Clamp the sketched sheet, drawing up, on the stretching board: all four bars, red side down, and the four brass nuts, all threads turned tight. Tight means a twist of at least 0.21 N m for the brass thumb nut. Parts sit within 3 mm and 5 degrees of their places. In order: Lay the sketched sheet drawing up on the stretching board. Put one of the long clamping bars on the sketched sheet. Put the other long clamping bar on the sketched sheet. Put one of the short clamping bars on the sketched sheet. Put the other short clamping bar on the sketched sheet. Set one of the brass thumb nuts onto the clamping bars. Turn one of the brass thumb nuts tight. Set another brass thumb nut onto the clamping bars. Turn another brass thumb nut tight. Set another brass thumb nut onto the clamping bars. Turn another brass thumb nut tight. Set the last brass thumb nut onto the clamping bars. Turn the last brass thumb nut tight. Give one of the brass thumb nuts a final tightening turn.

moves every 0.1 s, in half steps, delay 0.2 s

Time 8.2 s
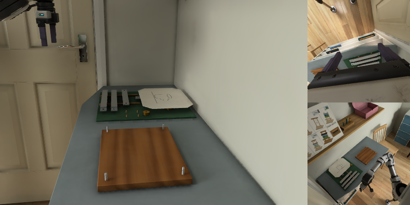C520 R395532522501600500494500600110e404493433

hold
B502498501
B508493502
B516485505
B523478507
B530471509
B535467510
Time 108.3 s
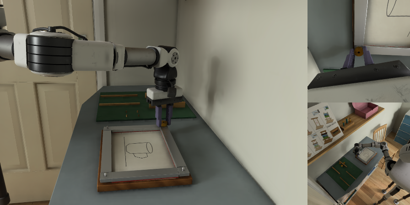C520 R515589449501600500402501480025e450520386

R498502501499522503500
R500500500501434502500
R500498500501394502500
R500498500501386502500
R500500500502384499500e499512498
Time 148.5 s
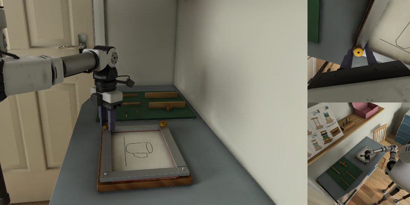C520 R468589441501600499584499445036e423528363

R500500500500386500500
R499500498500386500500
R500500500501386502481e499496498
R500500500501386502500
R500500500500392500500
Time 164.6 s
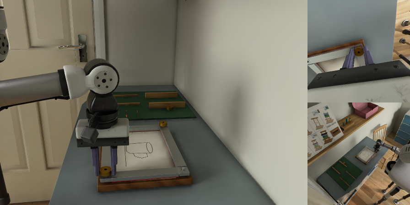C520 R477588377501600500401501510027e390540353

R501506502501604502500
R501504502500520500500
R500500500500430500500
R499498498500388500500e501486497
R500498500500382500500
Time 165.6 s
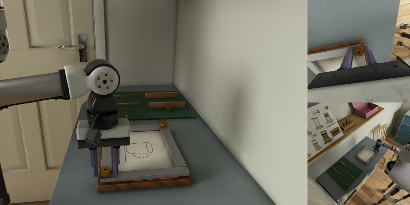C520 R477588377500600500408500461036e390536353

R500500500500380500500
R500500500500380500500
R500500500500380500500e497494499
R500500500501380497500
R500500500501380497500
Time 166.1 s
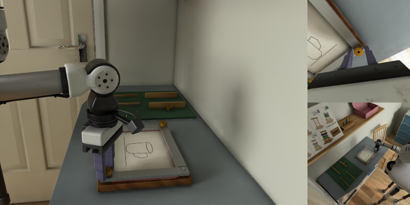C520 R477588377500600500496500400036e390533352

R500500500500380500500
R500500500500380500500
R500500500500380500500e497496499
R500500500499380498500
R500500500499380498500
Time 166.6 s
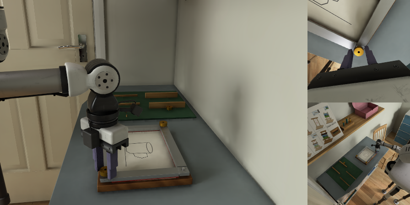C520 R477588377500600500588500453036e390531352

R500500500500380500481
R500500500500380500500
R500500500500388500500e500500500
R500500500500430500500
hold
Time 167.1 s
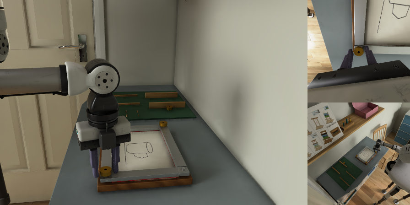C520 R477588377500600500581500559025e390529352

R500500500500496500500
hold
hold
hold
R500500500500546500500
R500500500500592500500
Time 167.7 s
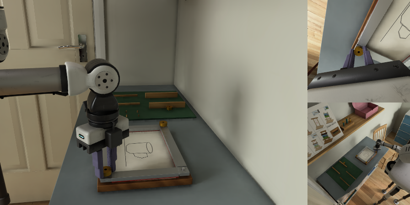C520 R477588377500600500567500574025e390529352

R500500500500608500500
R500500500501610502500
R500500500501610502500e503512501
R500500500500610500500
R500500500501610502500
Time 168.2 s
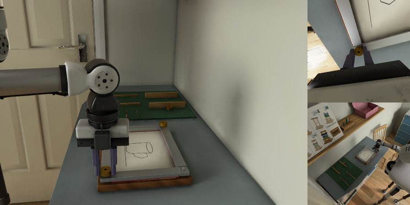C520 R477588377500600500599500489025e390530352

R500500500501610502500
R500500500501610502500
R500500500501610502500e503510501
R500500500501610502500
R500500500501610502500
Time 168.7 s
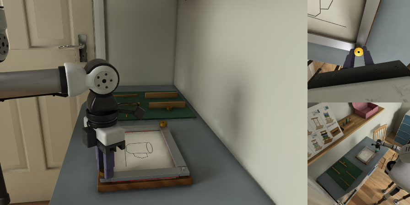C520 R477588377501600500541500409025e389532352

R500500500501610502500e498514501
R500500500501610502500
R500500500501610502500
R500500500501612502500
R500500500501612502500e501516502
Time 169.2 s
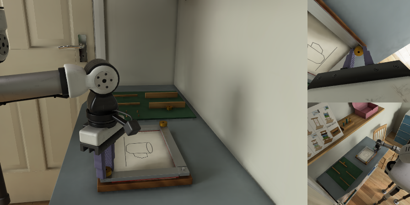C520 R477588377501600500443500418025e390535352

R500500500501610502500
R500500500501610502500
R500500500500610500500
R500500500500610500500e501518504
R500500500501610502511
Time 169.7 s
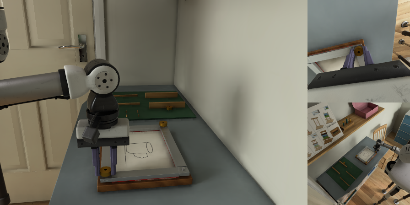C520 R477588377501600500400501507025e390538353

R500500500501610502500
R500500500500594500500
R500500500500514500500
R500500500502428499500
R500500500500388500500
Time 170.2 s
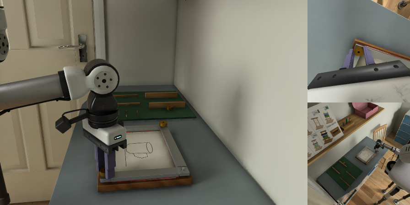C520 R477588377501600499430501572036e390541354

R500500500500380500500e501488497
R500500500500380500500
R500500500500380500500
R498500501500380500500
R500500500500380500500
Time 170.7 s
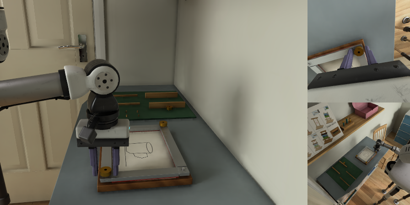C520 R477588377500600500404500472036e390537353

R500500500501380497500
R500500500501380497500e496496499
R500500500499380498500
R500500500500380500500
R500500500500380500500
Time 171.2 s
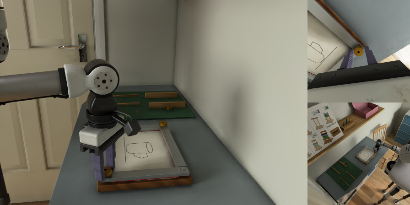C520 R477588377501600500484500401036e389534352

R500500500499380498500
R500500500499380498500e500496500
R500500500500380500500
R500500500500380500500
R500500500500380500500
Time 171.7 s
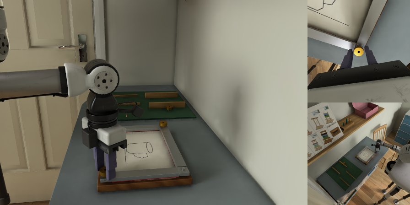C520 R477588377500600500582500443036e390531352

R500500500502380499500e500498500
R500500500502380499500
R500500500499382498500
R500500500499380498481
R500500500500380500500e497496499
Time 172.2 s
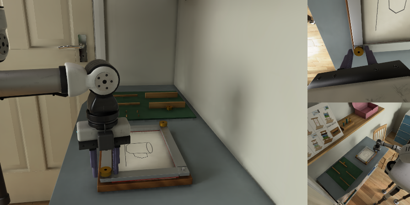C520 R477588377501600500587500549036e390529352

R500500500500388500500
R500500500500430500500
R500500500500474500500
hold
hold
